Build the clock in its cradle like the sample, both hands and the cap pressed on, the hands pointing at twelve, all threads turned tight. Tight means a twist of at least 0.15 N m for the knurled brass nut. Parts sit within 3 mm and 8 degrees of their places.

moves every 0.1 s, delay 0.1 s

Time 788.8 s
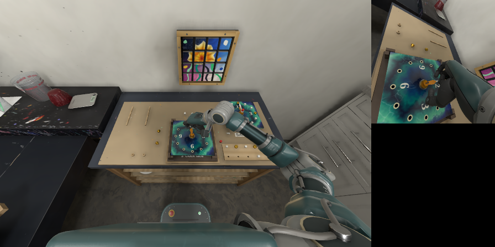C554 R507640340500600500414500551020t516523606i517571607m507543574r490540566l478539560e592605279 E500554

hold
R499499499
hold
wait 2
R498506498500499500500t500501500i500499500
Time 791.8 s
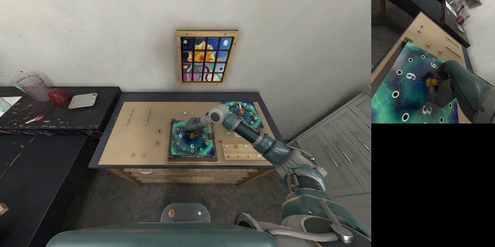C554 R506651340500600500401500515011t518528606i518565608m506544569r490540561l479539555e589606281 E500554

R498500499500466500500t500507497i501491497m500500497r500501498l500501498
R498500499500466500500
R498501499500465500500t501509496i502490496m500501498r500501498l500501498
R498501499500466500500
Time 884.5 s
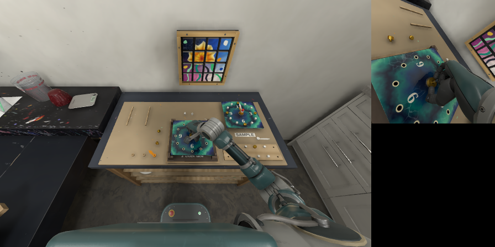C554 R506652340500600501451499587012t517528607i518566608m506543574r490541566l479539559e578625264 E500554

Rt500506497i501492496m500500497r500500498l500500498
R499500499500504499500t501513494i503487492r500500497
R500500498500507500500t501514494i503486492m500500497r500500497l501500497
R499500498500509500500t502516493i503484492m500500497r500500497
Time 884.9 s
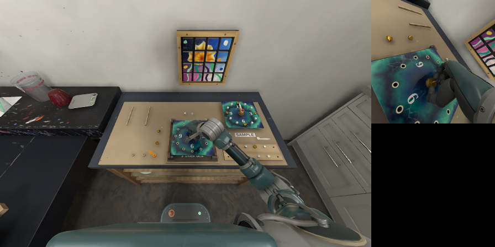C554 R506652340500600500453500588011t517528606i518564608m506544572r490540564l479539558e577625264 E500554

R499500498500511500500m500500497r500500497l501501497
R499500499500512500500i503483491m500500497r500500497
R499500499500512500500m500500497r500500497l500500498
R498500499500512500500m500500497r500501497l500500498
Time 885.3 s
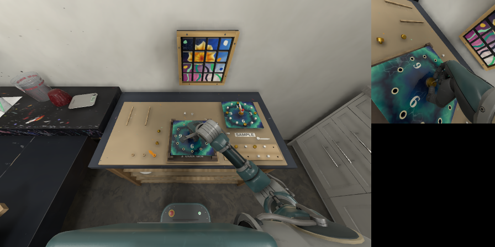C554 R507652340500600500468500595011t518528607i521564608m506544568r490540560l479540554e573628262 E500554

R498501498500512500500
R497501498500512500500m500500497l500501498
R498501498500513500500m500501498r499501498
R498501499500513500500
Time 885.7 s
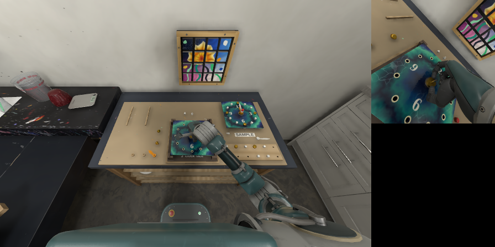C554 R507652339500600500482500598011t517528607i523564608m506544565r490541557l479540552e569630261 E500554

R498501499500512499500
R498501499500512499500t504516492m500501499r500501499l500501499
R498501499500512500500
R498501499501513500500
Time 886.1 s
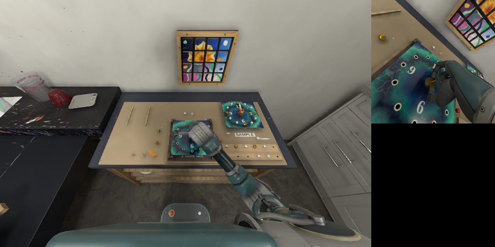C554 R507651339500600500502500600011t516528607i524564608m506545563r490542556l478541551e562633260 E500554

R497501499501512500500
R497501499500509500500t505516492i497483490r500501500
R497502500500506500500
R498501500500505499500
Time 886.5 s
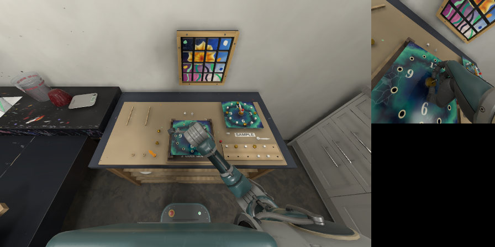C554 R507652339500600501516499599011t517529607i520565608m506545563r490543555l478542551e558634260 E500554

R499501499500505500500i503484491
R499501500500504500500
R499501499500504500500
R499501500500504499500
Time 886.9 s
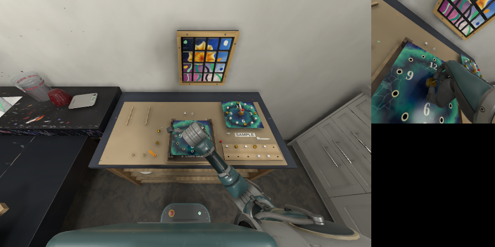C554 R507652339500600500522500598011t517528607i517565608m506545563r490543556l478542550e556635260 E500554

R499500499500499500500
hold
hold
hold
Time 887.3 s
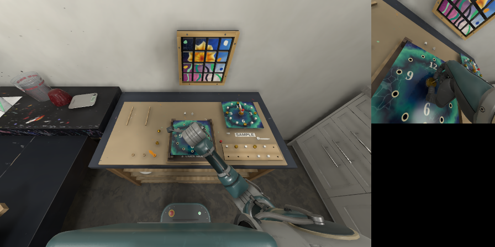C554 R507652339500600500522500598011t518528607i517565608m506545563r490543556l478542550e556635260 E500554

hold
R499501500t503511496i502489495
R498501500500499500500t501503499i501497499
Rt500499500i500501500
R498502500500498499500t500498500i500502500
R499501500500496499500t500497500i500502500
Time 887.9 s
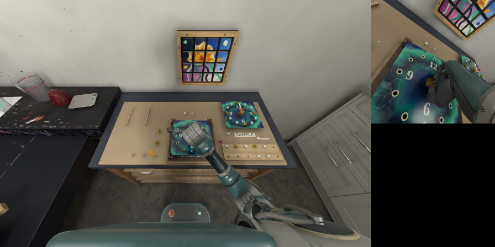C554 R506652339500600500521500598012t518528606i518565608m506545563r490543556l478542550e556635260 E500554

R499500500500491500500t500497500i500503500
R500499499501483500500t499496501i499504500
R500499499501477500500t499498500m500499503r500499502l500499501
R500499500500478500500m500499506r500496504l501498505
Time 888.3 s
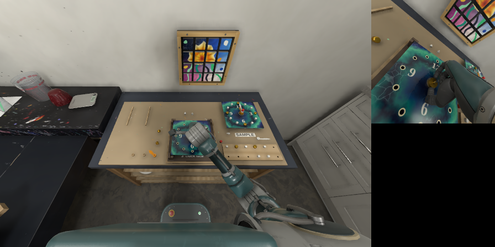C554 R507652339500600500503500600019t517523607i517569608m506545563r490543556l478542551e561634259 E500554

R499499500500483500500m500500506r500499505l500499504
R499499500500490500500m500500506r500499503l501498504
Rm500499505r500501504l500499504
R499499499m500499504l501499504
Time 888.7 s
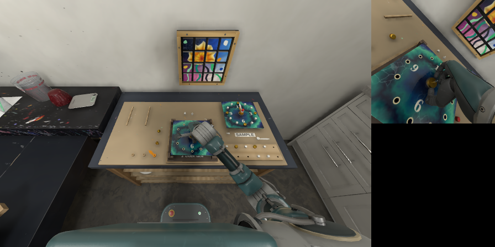C554 R507652339500600500482500598019t517523607i517570608m506544572r490541562l479539556e568631261 E500554

Rr500501503l500500503
Rr500500502
R499500499m500500501
Rr500499501
hold
Rr500499501
R499501498
hold
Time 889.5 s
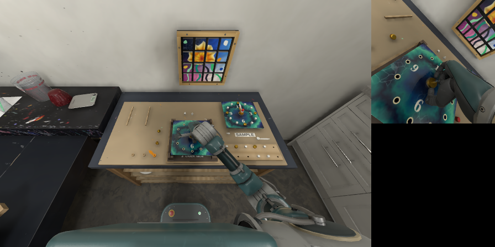C554 R506652339500600500482500598018t517523607i517570608m506543574r490540566l478539559e568631260 E500554

hold
R499500499
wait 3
Rt501505500i501494500
R499499499500501500500
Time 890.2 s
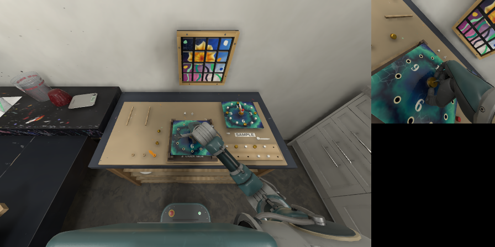C554 R506652339500600500482500598017t517524607i517569608m506543574r490540566l478539559e568631260 E500554

Rt500504500i501494500
R499500498500501500500t499500499i500497498
Rt500502498i501495497m500500498r500500499l501500499
R499500499500501500500t500503498m500500497r500500498l501501498
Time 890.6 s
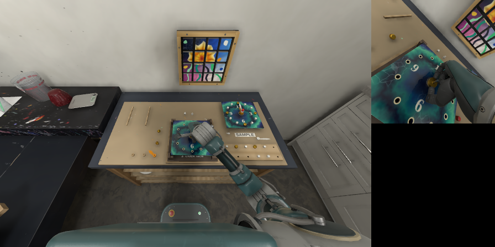C554 R506652339500600500484500599013t517526606i517566608m506543574r490540566l479539559e568631260 E500554

R499500499t500504499i501495498m500500497r500500497
Rt500504499i501494498m500500497l500500498
Rt500505499i501493498m500500497r500500497l500500498
Rt500506498m500500497r500500497l500500498
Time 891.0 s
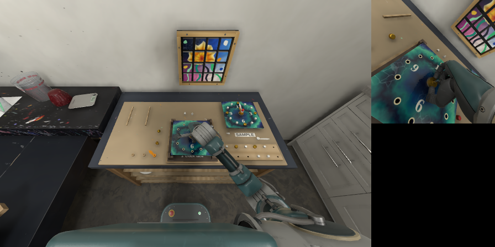C554 R506652339500600500485500599012t517527606i518566608m506544570r490540562l479539556e567631260 E500554

Ri501492497m500500497r500500497l501501498
Rt501507498m500500497r500500497l501501498
hold
R499500499500504500500m500500497r500501498l500500498
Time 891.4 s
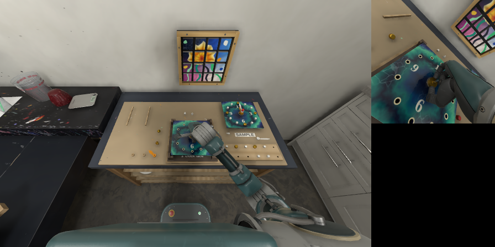C554 R506652339500600500485500599012t517528606i517565608m506544566r491540559l479540554e567631260 E500554

R499500499500508500500
R499500499500510500500
R499500499500510499500t501507497i501491497m500501499r499501498l500501499
R499500499500510499500i501492497
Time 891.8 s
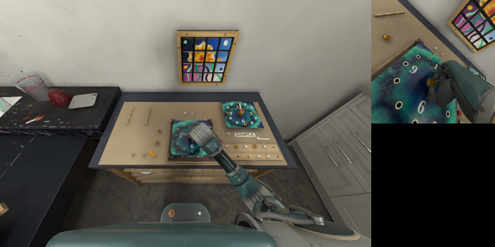C554 R506652339500600500495500600011t517528606i517565608m506544564r491541558l479540552e565632259 E500554

R499500499500510500500m500501499r499501499l500501499
R500500499500510500500t503508496i502491496r500502499
R499500499500510500500t503510496i502489496
R499500499500510500500t503511495i502488495
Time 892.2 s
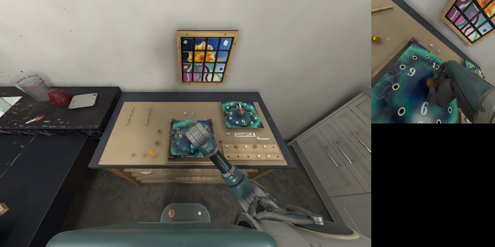C554 R507652339500600500509500600011t516528606i518565608m506545563r490543556l478542551e560634259 E500554

R499500499500510500500t503513495i502487494e492502501
R499500499500508499500t504514494i502485493
R499500499500506499500t505515493i502485492
R499500499500504500500
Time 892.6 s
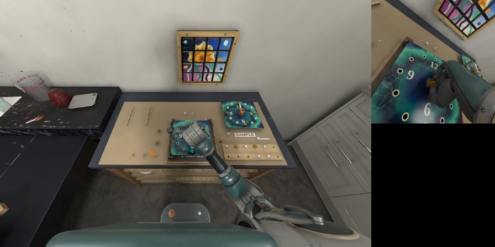C554 R507652339500600500521500598011t514528606i517565608m506545563r490543556l478542551e557635259 E500554

R499500498500504500500
R499500498500504500500
R499500499500504500500
R500500499500504500500
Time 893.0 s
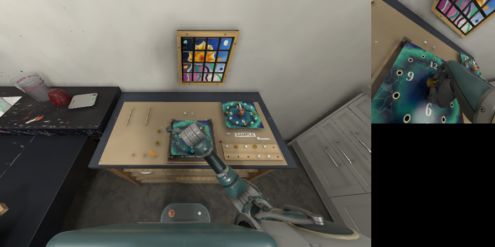C554 R506652339500600500525500597011t514528606i517565608m506545563r490543556l478542551e555635259 E500554

R500500498500504500500t507516492
R499500498500504500500
R499500499500504499500
R499499499500499500500
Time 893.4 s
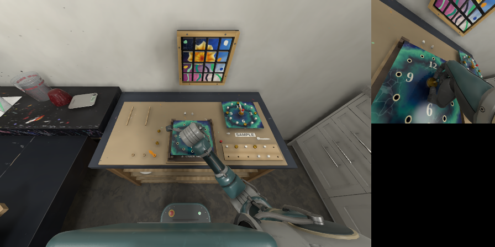C554 R507652338500600500530500595011t514529606i517565608m506545563r490543556l478542551e554635259 E500554

hold
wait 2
Rt507516492
R499500499500502500500
R499500499501504500500
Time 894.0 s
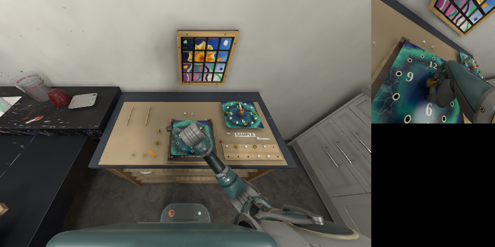C554 R507652339500600500528500596011t515528606i517565608m506545563r490543556l478542551e554635259 E500554

R499500499501507499500
R499500498500508499500
R499500499500509500500
R499500499500507500500
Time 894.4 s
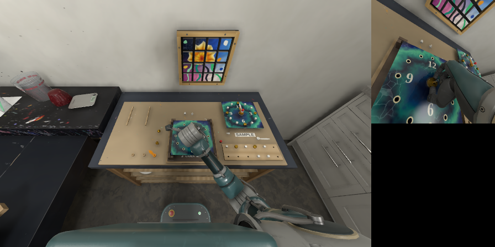C554 R507652338500600500536500593011t515529606i517565608m506545563r490543556l478542551e551636259 E500554

R499500498500505500500
R499500498500504499500t508516492i503485493
hold
R499500498500503500500
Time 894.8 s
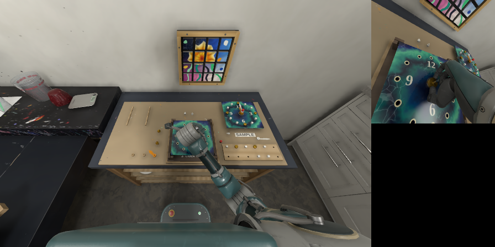C554 R507652338500600501541499591011t515529606i518565608m506545563r490543556l478542551e549636259 E500554

R499500499500504500500
R498500499500506500500
R498500499500507500500
hold
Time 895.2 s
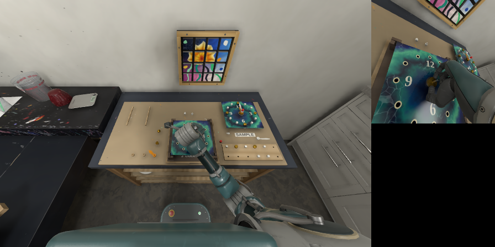C554 R507652338500600501547499588011t518529606i518565608m506545563r490543556l478542551e547636259 E500554

R499500500500502500500
hold
hold
hold
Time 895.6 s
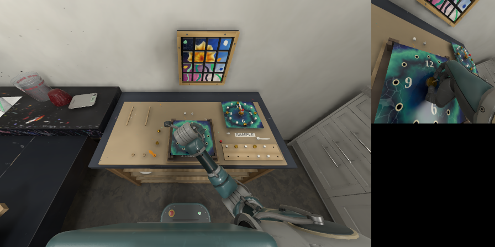C554 R507652338500600500549500587011t519529606i518565608m506545563r490543556l478542551e546636259 E500554

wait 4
R498500499
hold
hold
hold
R498500500500503500500t504517492i502483492
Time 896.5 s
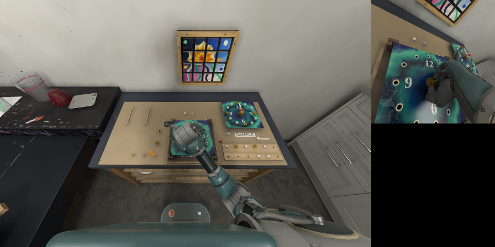C554 R507652338500600500549500587011t519529606i518565608m506545563r490543556l478542551e546636259 E500554

R498500500500505500500i502483491
R498500500500506500500t505518491
R499500500500506500500
R499500499500505500500
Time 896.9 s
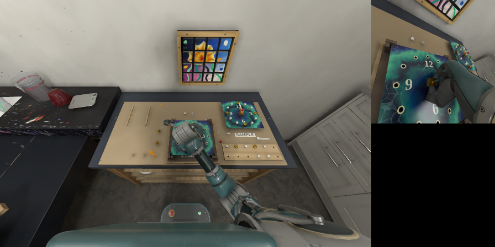C554 R506652339500600500555500584011t517529606i517565608m506545563r490543556l478542551e544636260 E500554

R499500499500504500500
hold
hold
hold
hold
